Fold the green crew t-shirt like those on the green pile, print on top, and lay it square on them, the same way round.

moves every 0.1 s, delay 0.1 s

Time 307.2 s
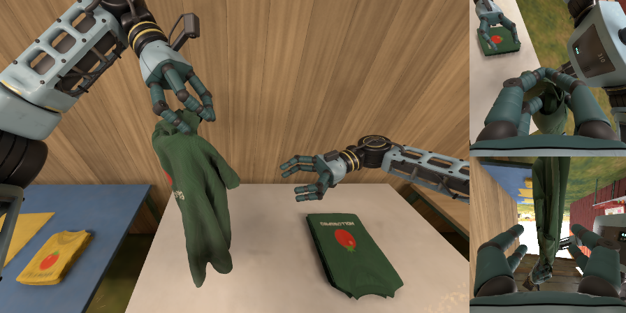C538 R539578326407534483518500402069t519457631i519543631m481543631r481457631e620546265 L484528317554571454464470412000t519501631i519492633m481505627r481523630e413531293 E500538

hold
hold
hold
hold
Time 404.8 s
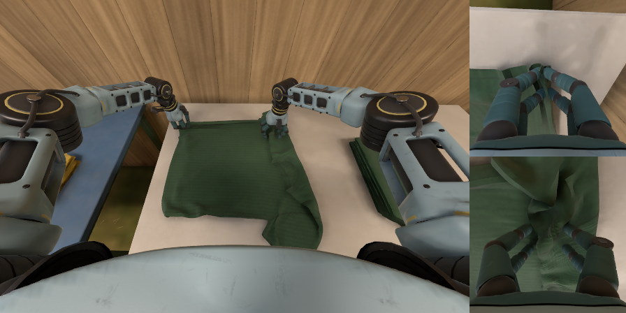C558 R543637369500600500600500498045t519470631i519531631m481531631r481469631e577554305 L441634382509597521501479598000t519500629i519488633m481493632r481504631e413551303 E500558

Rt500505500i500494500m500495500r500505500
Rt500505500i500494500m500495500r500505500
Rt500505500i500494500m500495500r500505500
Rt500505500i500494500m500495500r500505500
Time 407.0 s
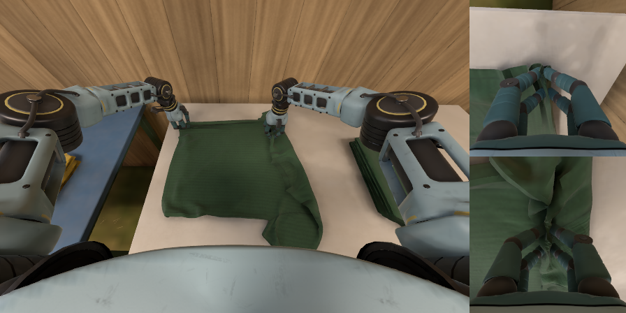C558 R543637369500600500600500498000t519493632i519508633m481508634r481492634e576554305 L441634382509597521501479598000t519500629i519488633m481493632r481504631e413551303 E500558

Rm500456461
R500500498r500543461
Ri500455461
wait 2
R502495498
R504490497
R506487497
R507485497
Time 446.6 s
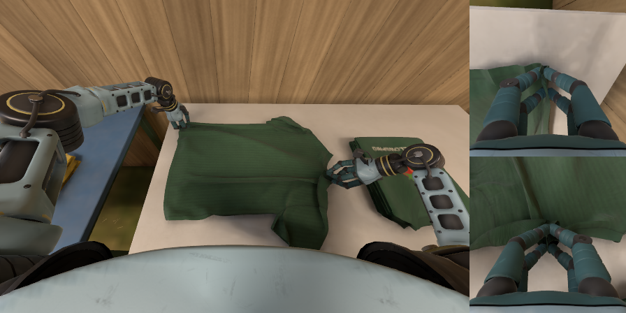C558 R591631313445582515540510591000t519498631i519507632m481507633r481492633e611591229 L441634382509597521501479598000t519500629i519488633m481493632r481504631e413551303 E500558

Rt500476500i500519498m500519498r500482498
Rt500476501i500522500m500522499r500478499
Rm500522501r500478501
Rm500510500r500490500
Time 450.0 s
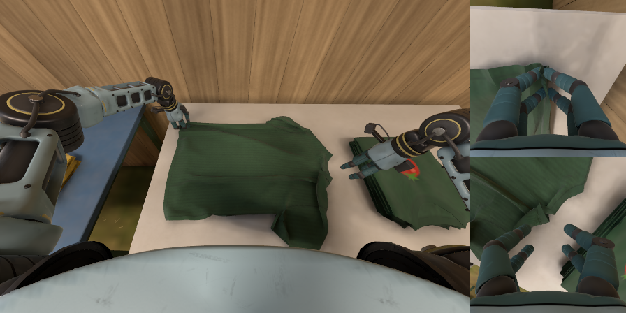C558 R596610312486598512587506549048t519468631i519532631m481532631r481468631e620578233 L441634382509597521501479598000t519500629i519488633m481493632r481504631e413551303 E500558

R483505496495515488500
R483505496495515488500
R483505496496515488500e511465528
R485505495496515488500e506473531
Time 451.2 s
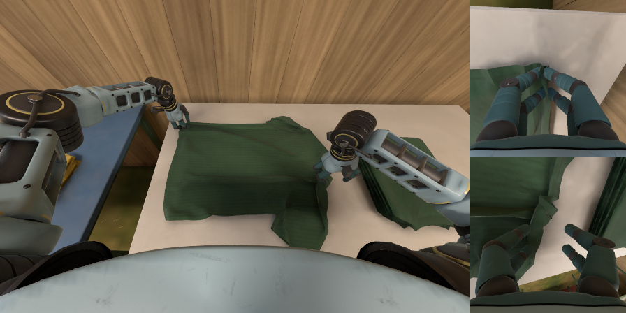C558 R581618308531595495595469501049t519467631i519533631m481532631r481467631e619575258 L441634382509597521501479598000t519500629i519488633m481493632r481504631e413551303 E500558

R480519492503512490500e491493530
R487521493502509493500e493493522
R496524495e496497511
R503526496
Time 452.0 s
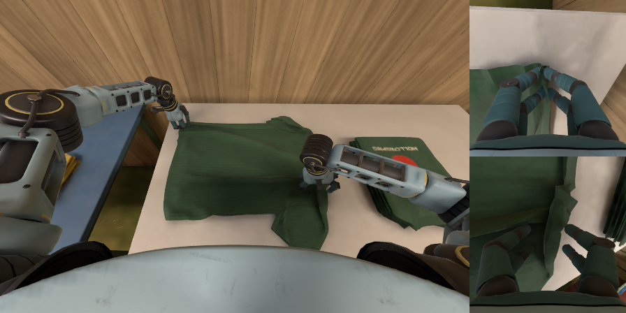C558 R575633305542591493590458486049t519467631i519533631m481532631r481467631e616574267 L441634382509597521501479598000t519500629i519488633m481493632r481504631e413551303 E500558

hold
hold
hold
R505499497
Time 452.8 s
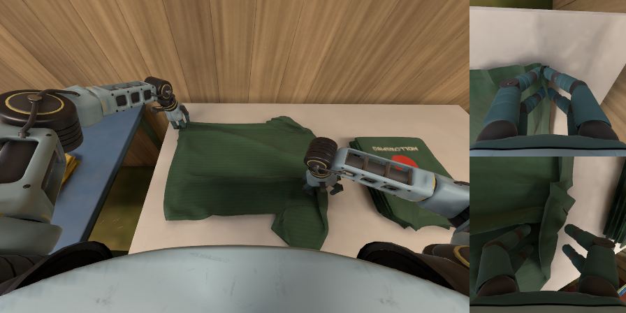C558 R579633303541591493590458486049t519467631i519533631m481532631r481467631e618572265 L441634382509597521501479598000t519500629i519488633m481493632r481504631e413551303 E500558

R516500495
R516500495
R516499496501500499500
R516499496
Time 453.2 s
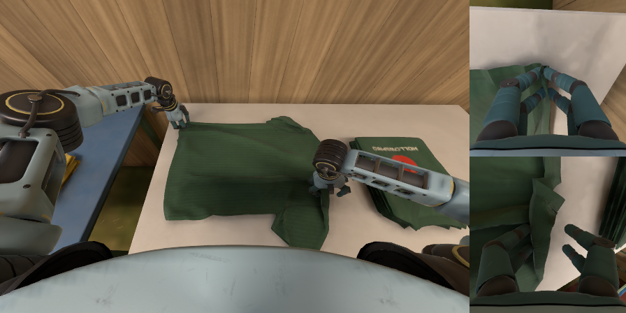C558 R584633301541591493590458486049t519467631i519533631m481532631r481467631e621568261 L441634382509597520501479598000t519500629i519488633m481493632r481504631e413551303 E500558

R516499496
R516500495500500500500
R516500495
R516500495
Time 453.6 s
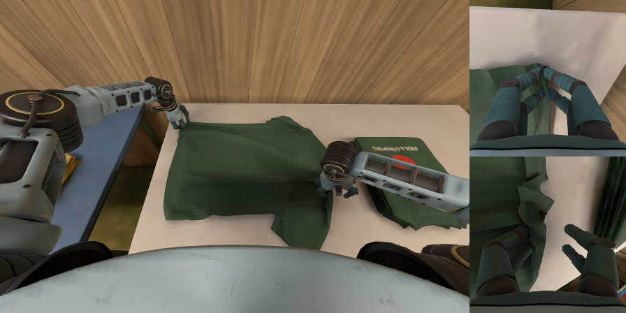C558 R589633300542591494589458486049t519467631i519533631m481532631r481467631e623565257 L441634382509597521501479598000t519500629i519488633m481493632r481504631e413551303 E500558

R516499496
R516499496
R516499496
R516500495
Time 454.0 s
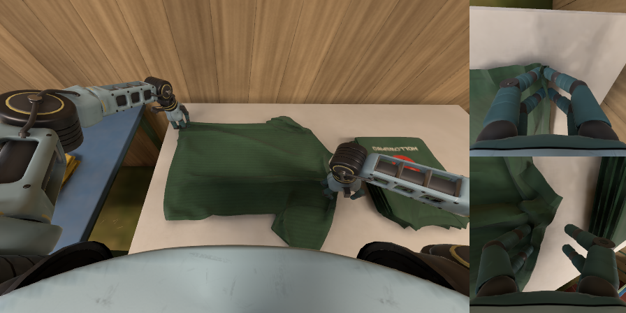C558 R595633299542591494590458486049t519467631i519533631m481532631r481467631e625560253 L441634382509597521501479598000t519500629i519488633m481493632r481504631e413551303 E500558

R516500495
R516499495
R515499496
R510499497
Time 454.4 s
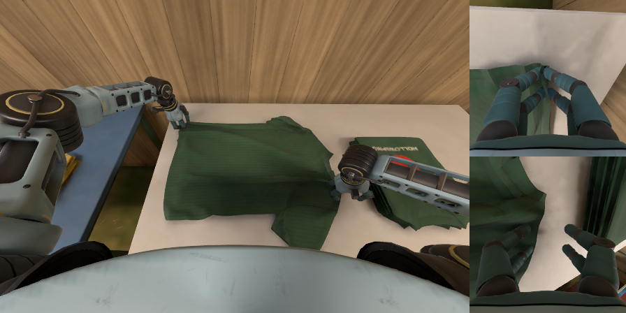C558 R600634298542591494589458486049t519467631i519533631m481532631r481467631e626556250 L441634382509597521501479598000t519500629i519488633m481493632r481504631e413551303 E500558

hold
hold
R500500499
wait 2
R498483501501498503500
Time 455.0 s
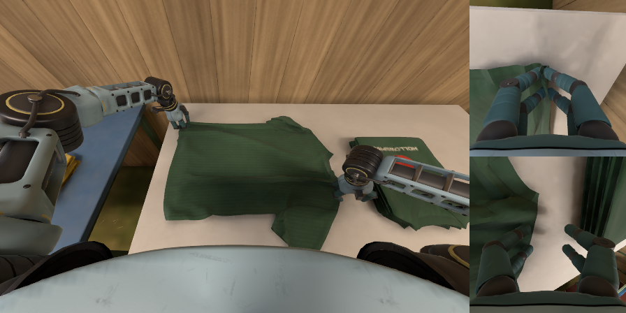C558 R602634297542591494589458486049t519467631i519533631m481532631r481467631e627555248 L441634382509597521501479598000t519500629i519488633m481493632r481504631e413551303 E500558

R497468504503496505500
R496456508504495508500
R496456513504494508500
R497461522504492509500
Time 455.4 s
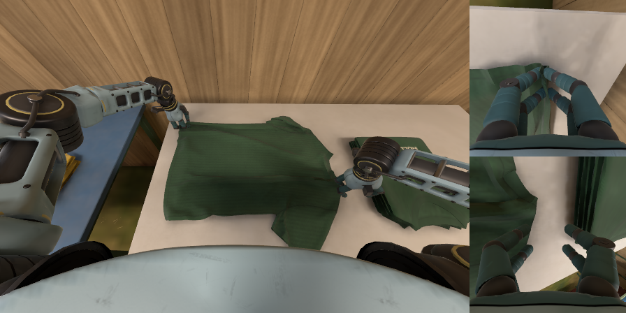C558 R601624299537593498592463489049t519467631i519533631m481532631r481467631e627549245 L441634382509597521501479598000t519500629i519488633m481493632r481504631e413551303 E500558

R497468532504490509500
R497472538505489509500
R498474541505488508500
R498474541506488508500
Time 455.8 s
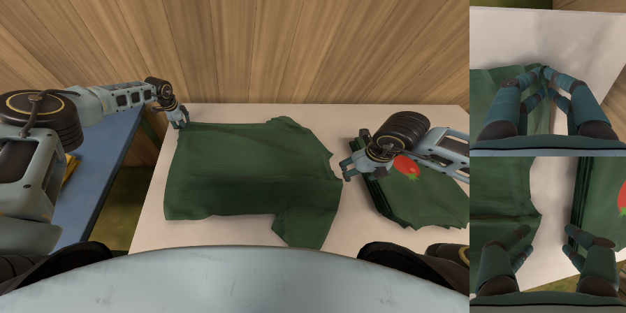C558 R600613310526596506596474498049t519467631i519533631m481532631r481467631e627546243 L441634382509597520501479598000t519500629i519488633m481493632r481504631e413551303 E500558

R498475541506488509500
R497475541506488509500
R497476541505488509500
R496481543505489508500
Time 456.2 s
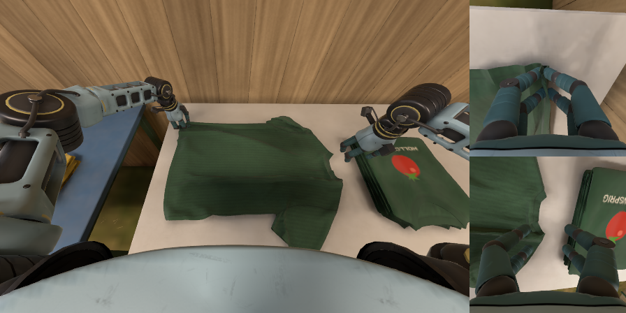C558 R600605325515598515598484510049t519467631i519533631m481532631r481467631e627549248 L441634382509597521501479598000t519500629i519488633m481493632r481504631e413551303 E500558

R496487545505489507500
R496493547505490506500
R496494547505490505500e489515533
R496495547505490505500
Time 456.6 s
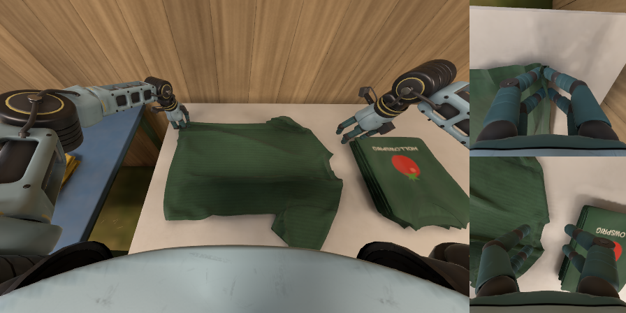C558 R598600340504598521597491522049t519467631i519533631m481532631r481467631e625555257 L441634382509597521501479598000t519500629i519488633m481493632r481504631e413551303 E500558

R496495544505490505500
R496497531504493504500
R497498516
R499499504
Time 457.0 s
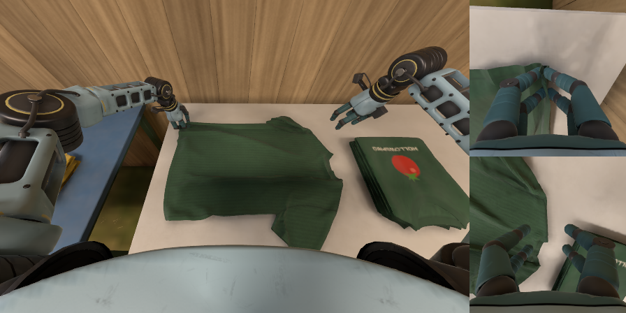C558 R597599354496597525595496532049t519467631i519533631m481532631r481467631e621559267 L441634382509597520501479598000t519500629i519488633m481493632r481504631e413551303 E500558

hold
hold
hold
R489501509502503500500t500503500i500496500m500496500r500504500
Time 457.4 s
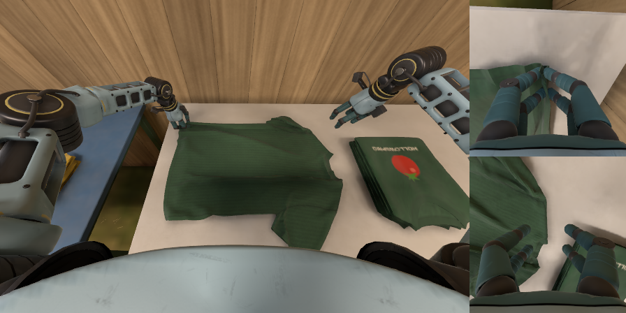C558 R597599355496597526595496532049t519467631i519533631m481532631r481467631e620559268 L441634382509597521501479598000t519500629i519488633m481493632r481504631e413551303 E500558

R479503519503506500500t500513497i500480496m500480496r500520496
R470505528504508501500t500504500i500495500m500495500r500505500
R468505530504509501500t500515496i500478494m500478494r500522494
R468506530505509501500t500497502i500506502m500507502r500494502
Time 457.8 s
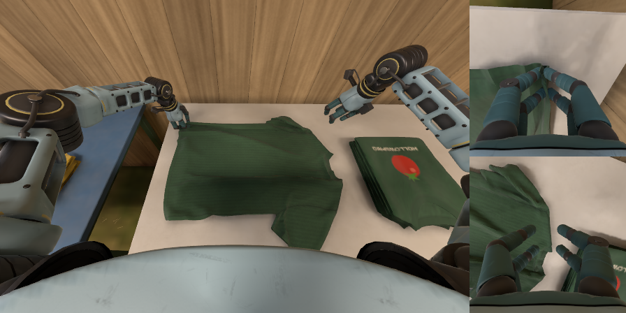C558 R591600361497596528597496526031t519475630i519522630m481522630r481478629e617561273 L441634382509597521501479598000t519500629i519488633m481493632r481504631e413551303 E500558

R468505530505509501500t500496501
R468505530505509501500
R468505530505509501500
R468506529505509501500i500503500
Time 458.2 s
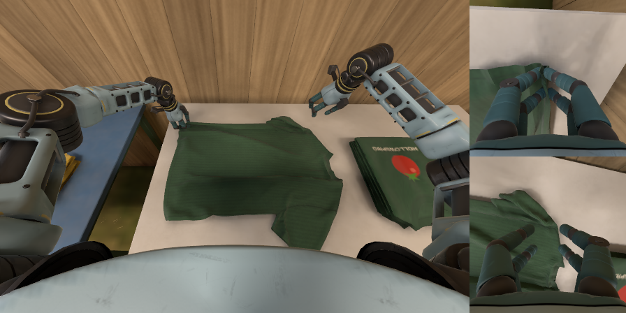C558 R580603372499594533599496515037t519473631i519526631m481527631r481474631e610564282 L441634382509597521501479598000t519500629i519488633m481493632r481504631e413551303 E500558

R469508529505508501500
R469512527505507501500
R469515526505505501500
R469518524505505501500
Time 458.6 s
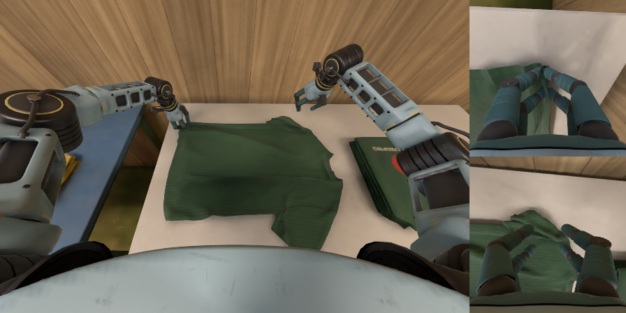C558 R570606382501593537600497506040t519472631i519528631m481528631r481473631e601566290 L441634382509597521501479598000t519500629i519488633m481493632r481504631e413551303 E500558

R470520524505504502500
R470520524505504502500
R472519523505504502500
R480514515
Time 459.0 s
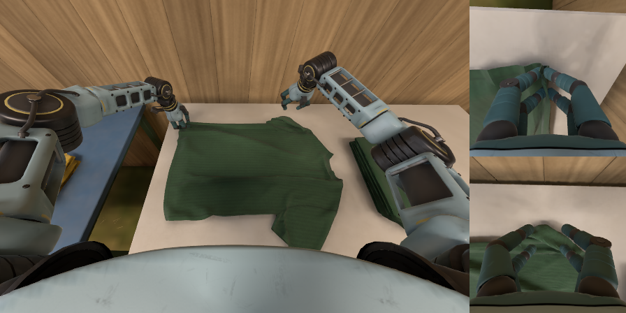C558 R560613391501591542600499501040t519472631i519528631m481528631r481472631e591568296 L441634382509597521501479598000t519500629i519488633m481493632r481504631e413551303 E500558

R490507507
R497502501
hold
hold
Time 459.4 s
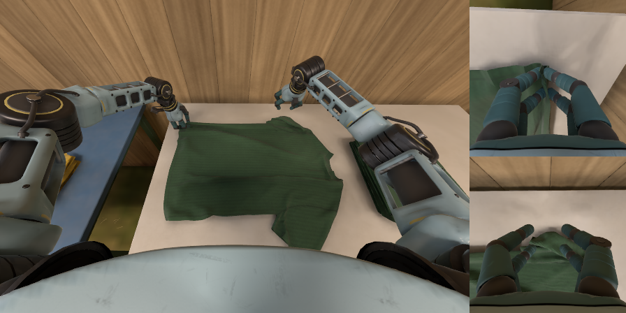C558 R556615394501590544600500498040t519472631i519528631m481528631r481472631e586569299 L441634382509597521501479598000t519500629i519488633m481493632r481504631e413551303 E500558

hold
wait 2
R501505501500496499500
R501512503499491498500
R500517505499488497500
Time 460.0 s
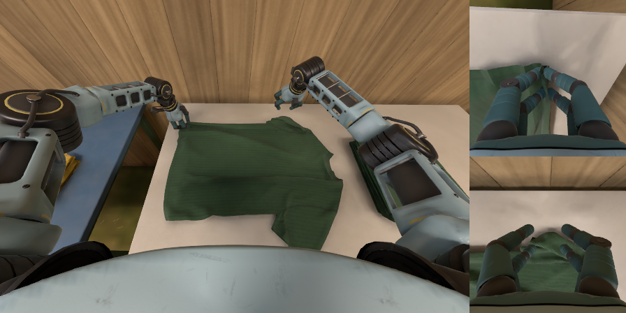C558 R556616394500590544600499501040t519472631i519528631m481528631r481472631e586569299 L441634382509597521501479598000t519500629i519488633m481493632r481504631e413551303 E500558

R500518505499486497500
R499518505499486498500
R500518505499487498500
R500518504499488498500
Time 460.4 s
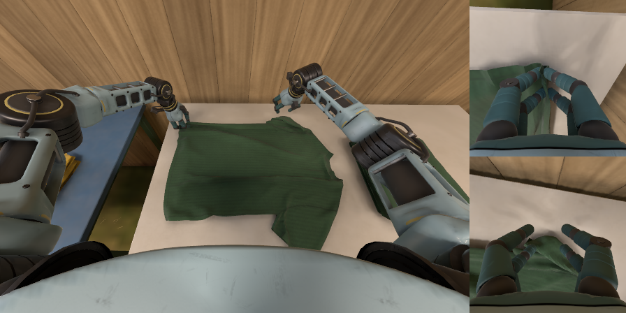C559 R556623396496591542599496516040t519472631i519528631m481528631r481472631e583570300 L441634382509597521501479598000t519500629i519488633m481493632r481504631e413551303 E500558

R500518504499489497500
R500518502499492498500
R500519500
R500519499
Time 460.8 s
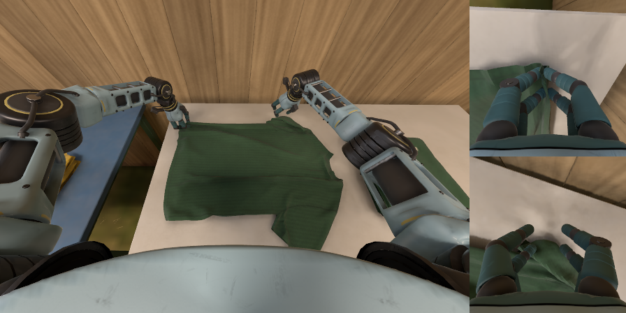C559 R556629398494591540596494528040t519472631i519528631m481528631r481472631e578570301 L441634382509597521501479598000t519500629i519488633m481493632r481504631e413551303 E500558

R500518498
R500512498
hold
hold
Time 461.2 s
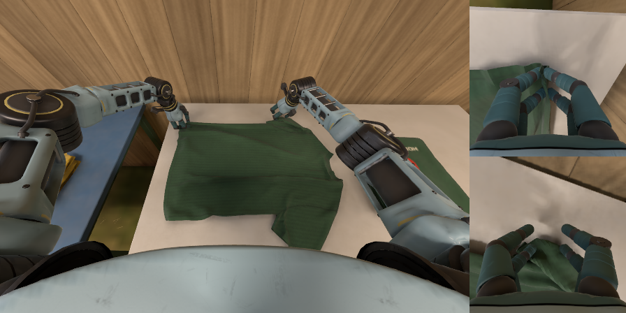C559 R556635398494592540596494529040t519472631i519528631m481528631r481472631e575572302 L441634382509597521501479598000t519500629i519488633m481493632r481504631e413551303 E500558

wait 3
R500499497
hold
R501499497
hold
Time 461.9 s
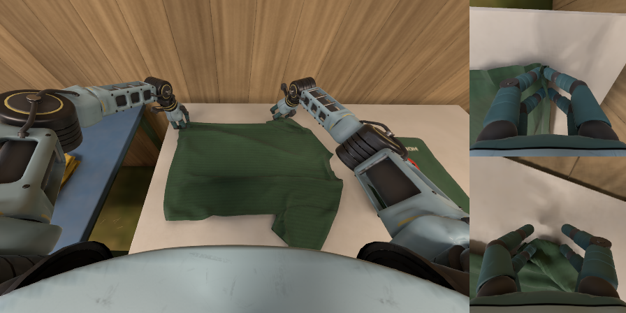C559 R556635398494592540596494528040t519472631i519528631m481528631r481472631e575572301 L441634382509597521501479598000t519500629i519488633m481493632r481504631e413551303 E500558

hold
hold
R499498498t500505500i500495500m500495500r500505500
R499498498501500501500
Ri500495500m500495500r500505500
